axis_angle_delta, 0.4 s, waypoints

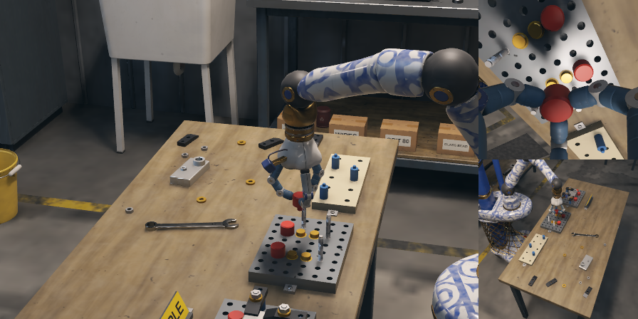R 485 -152 125, -1 -1 -100, 22 -98 1, 25, tips 0 -23 132, 17 10 132, -17 11 131. Base. Camera 597 1322 944, 1 -90 -44, -100 0 -2

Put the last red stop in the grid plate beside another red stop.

position: 2.9 8.2 -3.4; rotation: 0.24 0.00 0.97 3.4; gripper: 1.1; thumb: 0.0 0.6 -0.3; index: -1.0 -0.5 -0.6; middle: 0.9 -0.5 -0.5
